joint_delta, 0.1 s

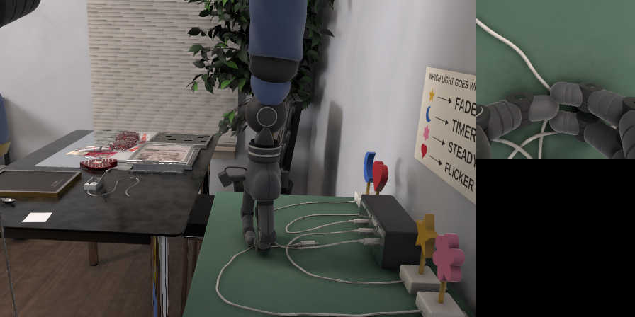R joints 19 122 -75 132 -32 -5 79, 210 -685 3, 0 1 -100, 92 39 0, 0, tips 0 -9 159, 15 4 161, -15 5 160. Torso joints 719. Camera -593 -825 402, 94 22 -26, 24 -97 3

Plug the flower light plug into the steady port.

R500504491510508492484500t500505496i500495497m500497498
